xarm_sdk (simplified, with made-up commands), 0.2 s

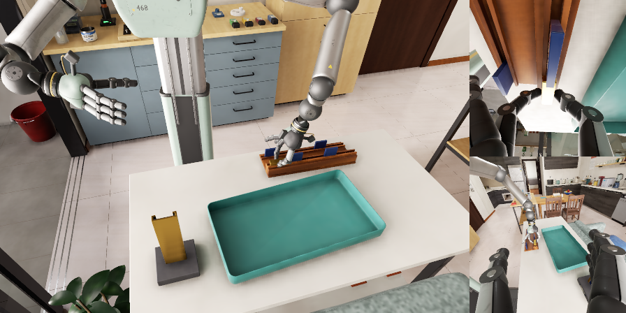R 486 -43 440, -5 96 -26, 100 6 2, 126, tips 0 -75 145, 23 74 147, 0 74 147, -23 74 147. L 332 401 66, 8 -37 -93, 98 21 0, 18, tips 0 19 145, 23 -102 129, 0 -17 147, -23 -102 129. Camera 1131 227 843, -73 1 -69, 1 100 0
right.set_servo_cartesian([485.7, -42.8, 440.1, 175.4, -74.9, 97.6])
right.set_gripper_position(850)
right.move_thumb(0.0, -75.3, 145.1)
right.move_index(23.0, 73.6, 146.7)
right.move_middle(0.0, 73.6, 146.7)
right.move_ring(-23.0, 73.6, 146.7)
left.set_servo_cartesian([331.7, 400.5, 66.4, -180.0, 22.0, 102.0])
left.set_gripper_position(121)
left.move_thumb(0.0, 18.7, 144.9)
left.move_index(23.0, -102.1, 129.3)
left.move_middle(0.0, -16.9, 147.1)
left.move_ring(-23.0, -102.4, 128.9)

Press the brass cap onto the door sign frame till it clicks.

right.set_servo_cartesian([486.1, -42.5, 440.0, 175.2, -75.0, 97.8])
left.set_servo_cartesian([331.8, 400.7, 66.3, -180.0, 22.0, 102.1])
left.set_gripper_position(0)
left.move_thumb(0.0, 3.7, 138.9)
left.move_index(23.0, -97.1, 133.3)
left.move_middle(0.0, 10.1, 135.1)
left.move_ring(-23.0, -99.4, 131.9)
